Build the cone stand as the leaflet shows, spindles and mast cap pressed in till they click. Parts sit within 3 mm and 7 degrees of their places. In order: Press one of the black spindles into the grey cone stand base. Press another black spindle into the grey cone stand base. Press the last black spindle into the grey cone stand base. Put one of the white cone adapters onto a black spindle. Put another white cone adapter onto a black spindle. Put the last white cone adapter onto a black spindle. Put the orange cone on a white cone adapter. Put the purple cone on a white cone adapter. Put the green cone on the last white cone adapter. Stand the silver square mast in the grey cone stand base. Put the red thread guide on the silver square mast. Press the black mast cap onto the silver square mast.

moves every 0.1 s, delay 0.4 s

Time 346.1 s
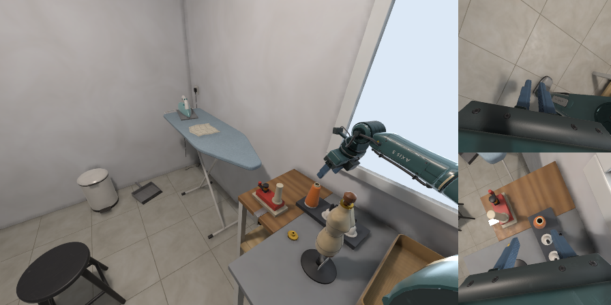C531 R592606386487593533593499537064e616560294 L415744207494598521566488574015e437618188

B435491452
B438492455
B444492459
B452493465
R499501501499500500500 B462494472
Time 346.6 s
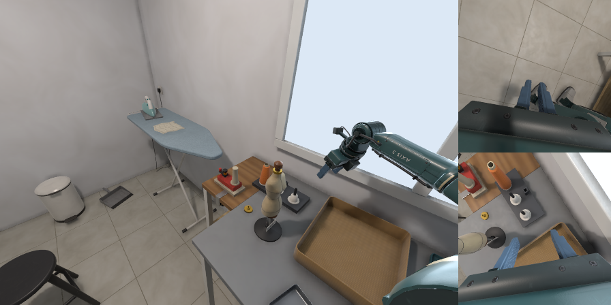C531 R592606386487593534593499537064e615560294 L415744208494597521566488574015e436618189

R499501501 B473496480
B485497488
B494498495
B496496495
B491490490
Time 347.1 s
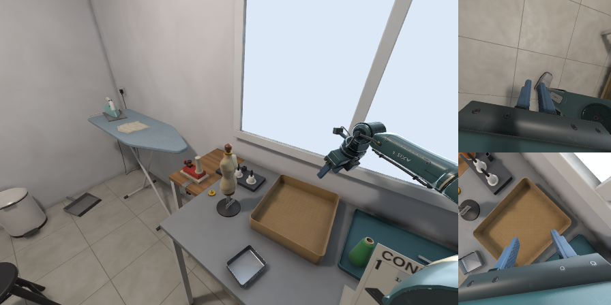C531 R592606386487593533593500537064e615560294 L415744208494597522566488574015e436618189

B483484483
B476479477
B471475471
B467471468
B464468464
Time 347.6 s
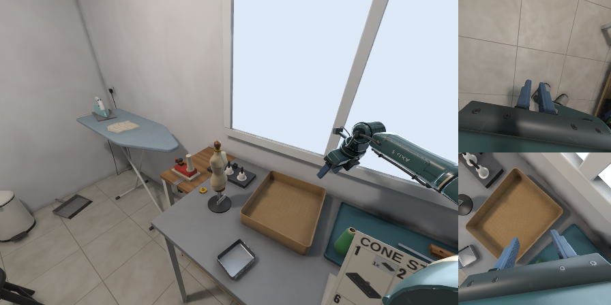C531 R592606386487594533593500537064e616561294 L416744207494598521566488574015e437618188

B461466462
B460464460
B459464460
B460465460
B462467462
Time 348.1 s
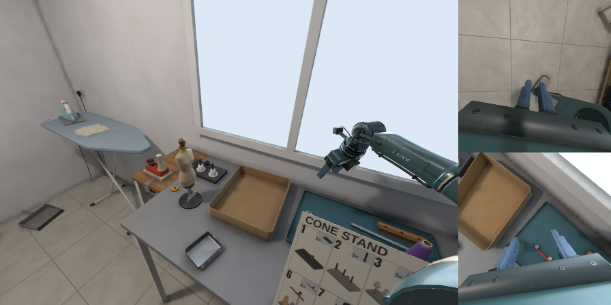C531 R592606386487594533593500537064e616561294 L415744208494598521566488574015e437618189

B464469464
B468471468
B472475471
B477479476
B483484482
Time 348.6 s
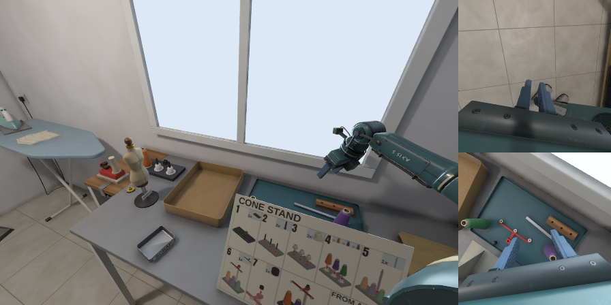C531 R592606386487593533593500537064e615561294 L415744208494597521566488574015e436618189

B489489489
B495495495
hold
hold
hold
